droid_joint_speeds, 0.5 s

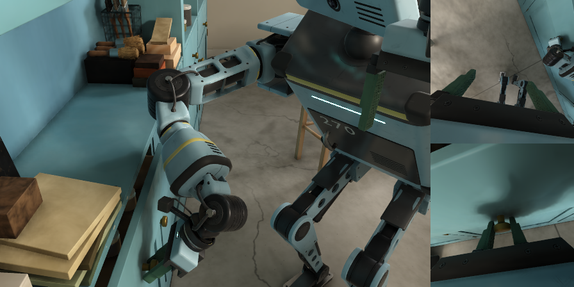R joints 127 15 -112 93 46 -93 132, 634 -134 29, 53 -45 -72, -70 -71 -6, 31. L joints 166 42 -81 99 122 -116 66, 470 216 434, 0 0 -100, 0 -100 0, 110. Torso joints 149. Camera 886 332 645, -58 -63 -52, -74 67 1

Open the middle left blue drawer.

[-0.09, -0.32, 0.05, 0.14, 0.09, -0.34, 0.34, 1.00, 0.00, 0.00, 0.00, 0.00, 0.00, 0.00, 0.00, 0.00, 0.001]
